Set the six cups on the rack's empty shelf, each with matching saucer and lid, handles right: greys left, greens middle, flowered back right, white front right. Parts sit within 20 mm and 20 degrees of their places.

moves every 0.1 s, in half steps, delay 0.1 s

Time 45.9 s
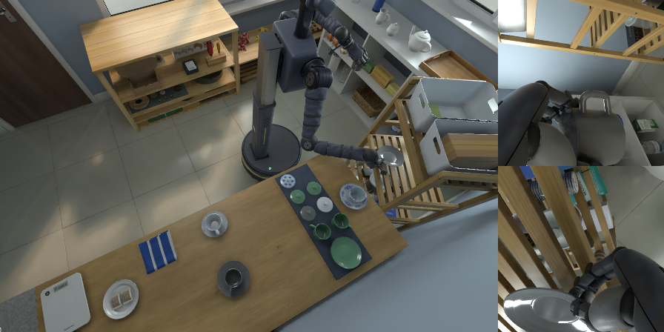C562 R697798417587525543478597489000t514543623i523557624m506559624r490543556l478542551e587775429 L669754565557578525450509586066t515491625i521409628m504410625r488411621l473410609e600726648

R575508538e565500509 Lt499480498i499500500m500513499
R574502539e566498511
R575498538e568496514
R575498538e570492518
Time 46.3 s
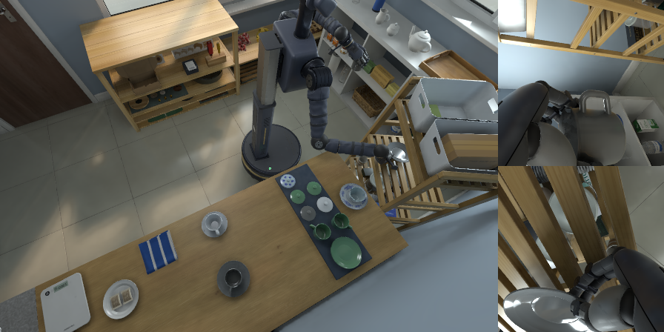C562 R712799424587525543478597489000t514543623i523557624m506559624r490543556l478542551e598775430 L669754565557578525450509586067t516491625i520408628m504409625r488411621l473410609e600726648

R575498538e571490520
R574498539e570488522
R574498539502500499500e571486527
R573496537
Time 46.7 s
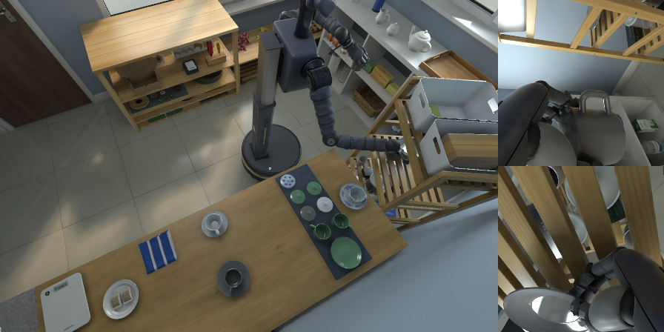C562 R729799433587525543478597489000t514543623i523557624m506559624r490543556l478542551e614773435 L669754565557578525450509586067t516490625i520408628m504409625r488411621l473410609e600726648

R558498530
R541498521 Lt497481498i501501500m500514499
R519498512
hold
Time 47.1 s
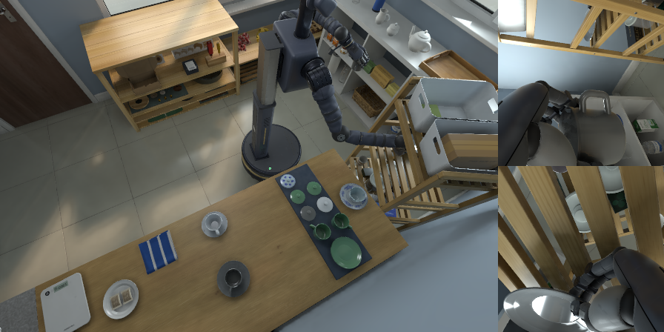C562 R741799439587524543478597490000t514543623i523557624m506559624r490543556l478542551e626769440 L669754565557578525450509586067t516491625i521408628m504409625r488411621l473410609e600726648

hold
hold
hold
R500500500497500507500
